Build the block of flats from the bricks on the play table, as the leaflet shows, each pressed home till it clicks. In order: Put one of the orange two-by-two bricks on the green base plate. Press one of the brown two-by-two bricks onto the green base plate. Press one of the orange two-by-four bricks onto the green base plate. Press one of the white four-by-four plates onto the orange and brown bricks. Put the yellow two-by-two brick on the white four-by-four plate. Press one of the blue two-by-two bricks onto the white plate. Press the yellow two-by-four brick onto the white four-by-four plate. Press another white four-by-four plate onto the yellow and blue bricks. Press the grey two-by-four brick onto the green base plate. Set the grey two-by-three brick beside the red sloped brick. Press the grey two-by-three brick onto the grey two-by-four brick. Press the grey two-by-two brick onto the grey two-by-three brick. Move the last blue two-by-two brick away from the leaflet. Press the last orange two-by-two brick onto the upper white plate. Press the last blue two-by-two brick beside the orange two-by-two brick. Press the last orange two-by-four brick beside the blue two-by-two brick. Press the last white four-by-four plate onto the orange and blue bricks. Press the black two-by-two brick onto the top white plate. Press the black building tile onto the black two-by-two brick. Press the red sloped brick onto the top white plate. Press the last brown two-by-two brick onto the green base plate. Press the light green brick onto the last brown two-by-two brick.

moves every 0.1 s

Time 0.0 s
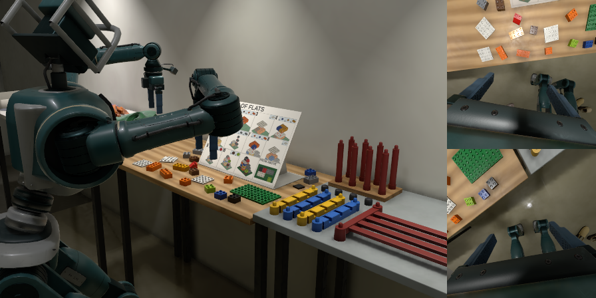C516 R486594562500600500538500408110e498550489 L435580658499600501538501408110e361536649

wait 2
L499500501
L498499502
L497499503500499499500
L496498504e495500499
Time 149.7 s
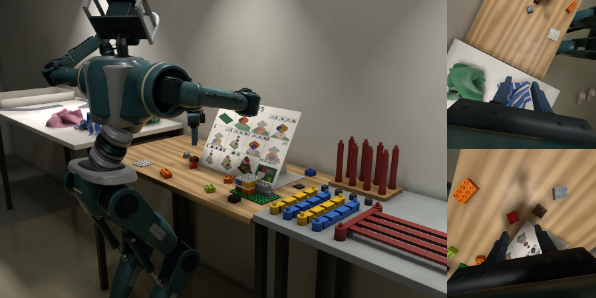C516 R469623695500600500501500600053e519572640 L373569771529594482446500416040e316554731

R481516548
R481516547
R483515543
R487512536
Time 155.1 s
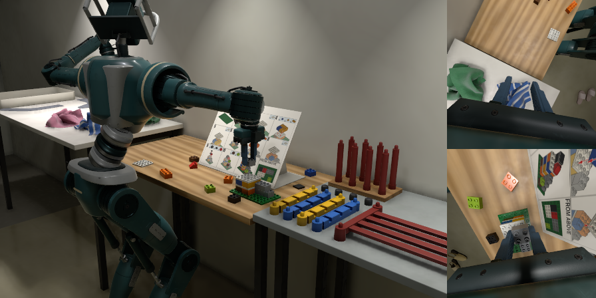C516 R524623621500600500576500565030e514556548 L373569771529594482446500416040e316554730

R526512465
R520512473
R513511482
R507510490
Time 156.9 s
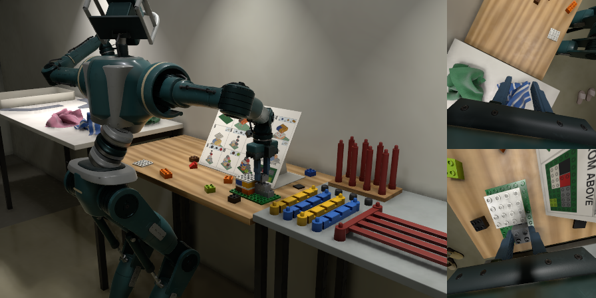C516 R532632609500600500576500565030e508552542 L373569771529594482446500416040e316554730

R499505500
hold
hold
R500501500
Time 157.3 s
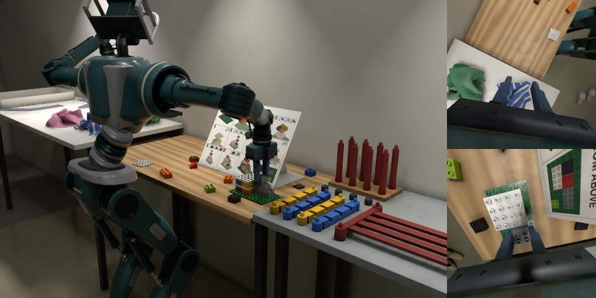C516 R532633609500600500576500565030e509553542 L373569771529594482446500416040e316554730

R501501501
R500501501
R499502501
R499506500
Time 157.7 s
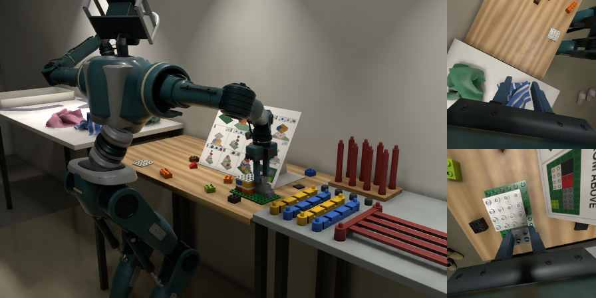C516 R532633609500600500576500565030e509553543 L373569771529594482446500416040e316554730

R499509500
R500510499
R500509500
R500505499
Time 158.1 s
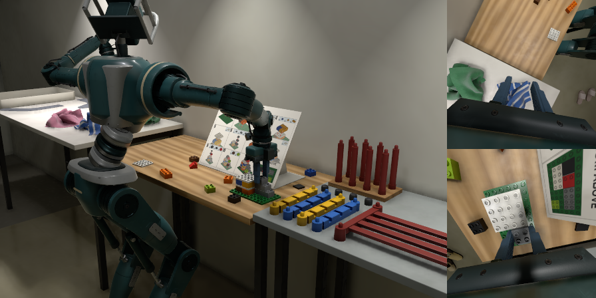C516 R532634609501600500576500565030e509553543 L372569771529594482446500416040e316554730

R499501499
R499500499
hold
R500500500
hold
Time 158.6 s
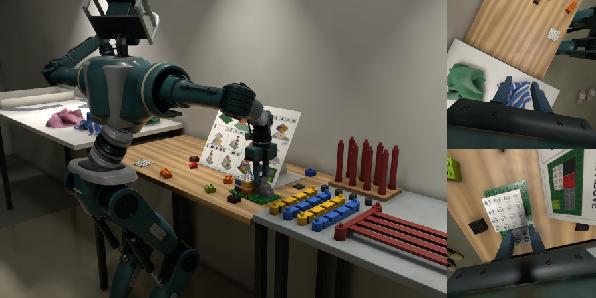C516 R532634609500600500576500565030e509553543 L373569771529594482446500416040e316554730

R500500500500500500510
hold
hold
hold
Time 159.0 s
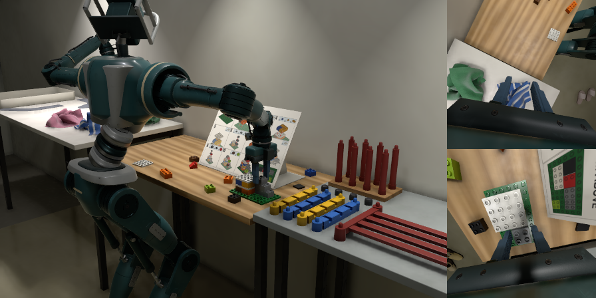C516 R532634609500600500576500565040e509553543 L373569771529594482446500416040e316554730

R500498500
R501490500
R503481501500501501500
R513478506502504502500
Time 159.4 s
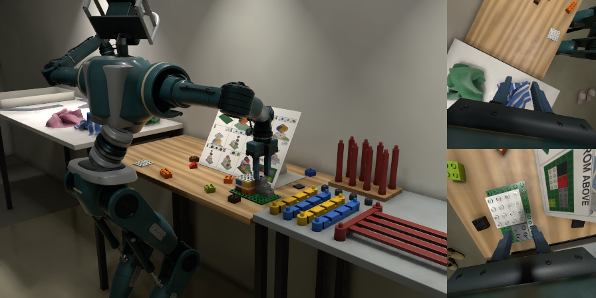C516 R533629609499600500577500564040e508552542 L373569771529594482446500416040e316554730

R525480511505507504517
R534486516508510506500
R539491517509513506500
R538499517510514506500
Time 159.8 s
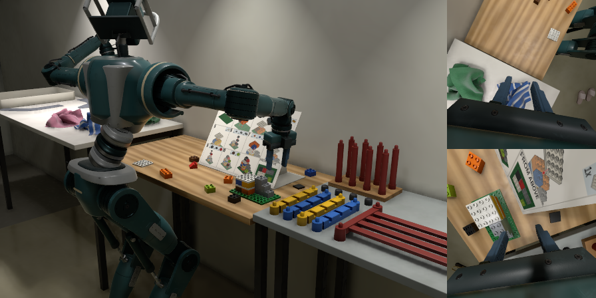C516 R548623616492599513586500551057e512555546 L373569771529594482446500416040e316554730

R534507516511514506500
R529512515511513505500
R526514514511513504500
R524515515511514503500
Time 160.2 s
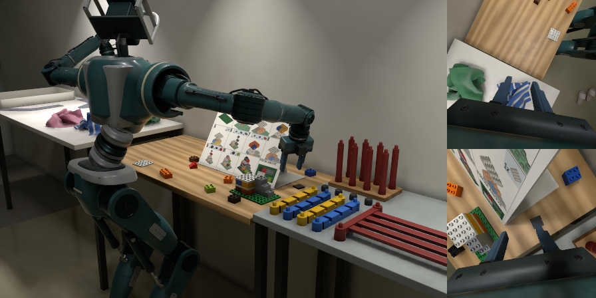C516 R560628622489594531594500533057e516558551 L373569771529594482446500416040e316554730

R523515516511514503500e507504509
R522514518512514503500
R522512520512514502500
R521511522512514501500
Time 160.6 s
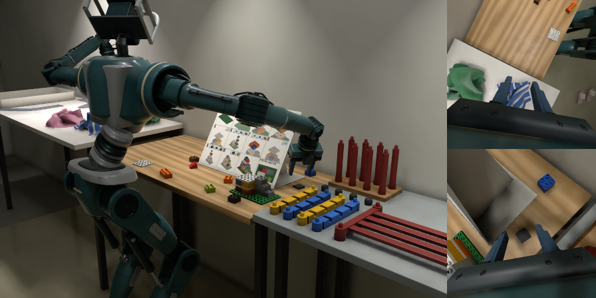C516 R570634630493587549599501513057e520561556 L373569771529594482446500416040e316554730

R521507526512514500500
R520503531512514500500
R520499535512514500500
R520495540512514499500
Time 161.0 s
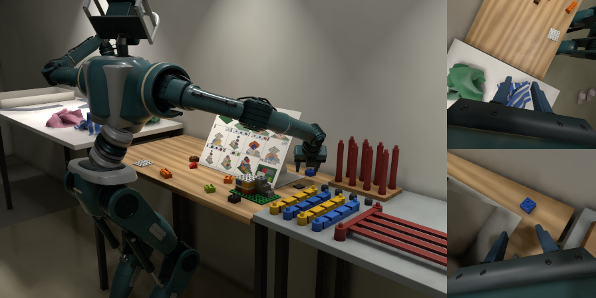C516 R579635644505577564600500492057e523566562 L373569771529594482446500416040e316554730

R520491542511513498500
R516490538509510498500
R512491531507507499500
R506497518
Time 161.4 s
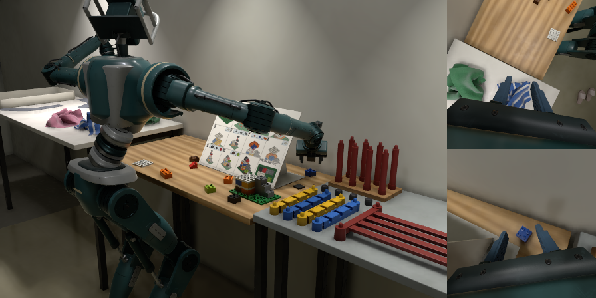C516 R585631659515568571598501479057e526570569 L373569771529594482446500416040e316554730

R502504508501502500500
hold
R500503500
hold
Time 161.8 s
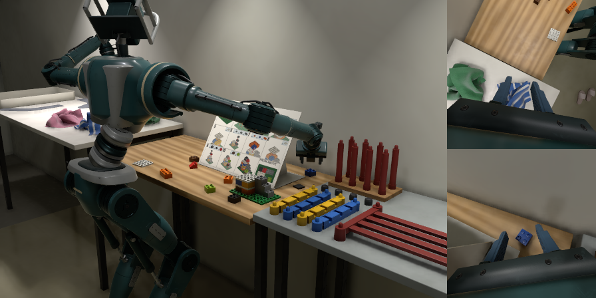C516 R585633660516568571597500478057e526571571 L373569771529594482446500416040e316554730

hold
hold
R500511501500499499500
R500522502
R500524502
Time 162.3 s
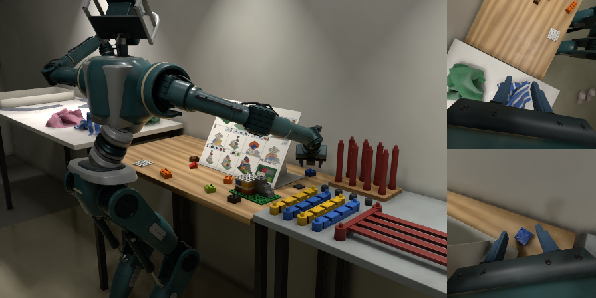C516 R585637661516568571598500479057e526573573 L373569771529594482446500416040e316554730

R501518501
R501512500
R500507500
R500503500
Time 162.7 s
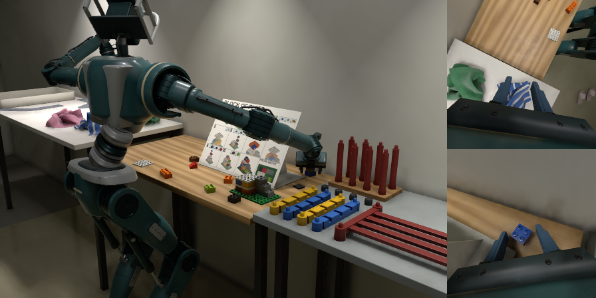C516 R586643661516568571598500479057e526576575 L373569771529594482446500416040e316554730

R500501500
hold
R500500500500500500460
R500500500500500500460
R500500500500500500460
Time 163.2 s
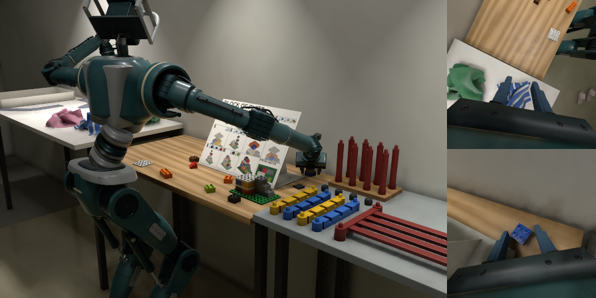C516 R586643661516568571598500478047e526576575 L373569771529594482446500416040e316554730

R500500500500500500460
R500500500500500500490
R500500500500500500490
R500494500500500500490
R500485500
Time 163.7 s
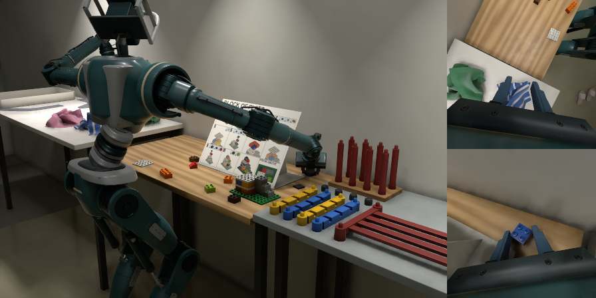C516 R586643661516568572598500478043e526576575 L373569771529594482446500416040e316554730

R498480494500499500500
R494483484500497501500
R489485472500494501500
R482485460500491500500
